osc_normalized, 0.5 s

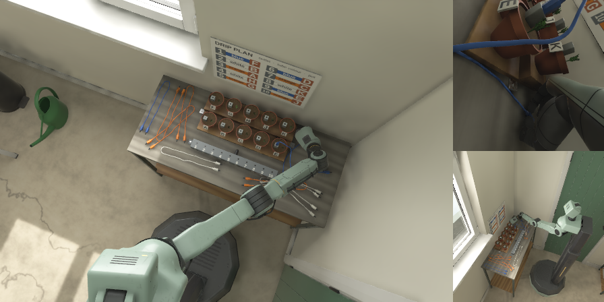R 789 -335 2, 40 -27 -87, 57 82 0, 0, tips 22 42 128, 24 70 129, 8 53 87, -13 48 78. Base. Camera 231 -148 1519, 22 10 -97, 38 -92 0

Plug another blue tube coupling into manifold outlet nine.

[-0.001, 0.002, 0.206, 0.000, 0.000, 0.000, 1.00, 0.001, -0.003, 0.005, 0.000, 0.004, 0.001, 0.001, 0.001, -0.038, 0.000, 0.004, -0.029, 0.000, 0.000, -0.001]
